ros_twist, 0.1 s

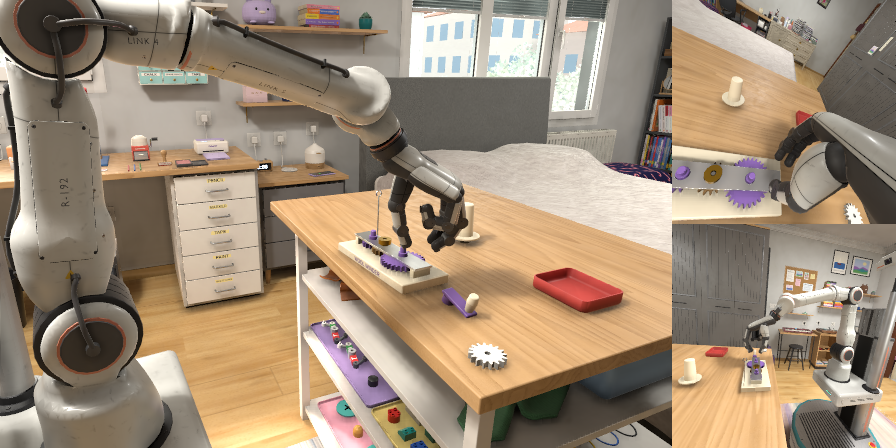R 620 20 94, 3 12 -99, 92 -39 -2, 33, tips 21 39 176, 34 93 178, 8 94 178, -14 57 94, -31 55 85. Base. Camera 89 -616 393, 46 83 -32, 88 -48 0

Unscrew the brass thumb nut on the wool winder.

twist: {linear: {x: -0.003, y: 0.157, z: -0.004}, angular: {x: -0.25, y: 0.05, z: -0.63}}
gripper: {position: 0.034}
thumb: {thumb_x: 0.000, thumb_y: 0.000, thumb_z: 0.000}
index: {index_x: 0.000, index_y: 0.000, index_z: 0.000}
middle: {middle_x: 0.000, middle_y: 0.000, middle_z: 0.000}
ring: {ring_x: 0.000, ring_y: 0.000, ring_z: 0.000}
little: {little_x: 0.000, little_y: 0.000, little_z: 0.000}
cmd_vel: {linear: {x: 0.000, y: 0.000}, angular: {z: 0.00}}
